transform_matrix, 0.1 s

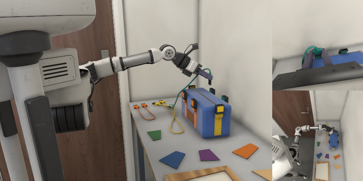R 917 -4 214, 68 -48 -56, -55 -83 4, 29. Base. Camera 1 -567 467, 62 73 -28, 75 -66 -6
matrix: 0.482 -0.554 0.679 0.917 -0.279 -0.832 -0.480 -0.004 0.831 0.042 -0.555 0.214; gripper: 0.029
base: 0.000 0.000 0.000

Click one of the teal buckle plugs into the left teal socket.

matrix: 0.456 -0.570 0.683 0.930 -0.302 -0.821 -0.484 -0.006 0.837 0.015 -0.547 0.211; gripper: 0.000
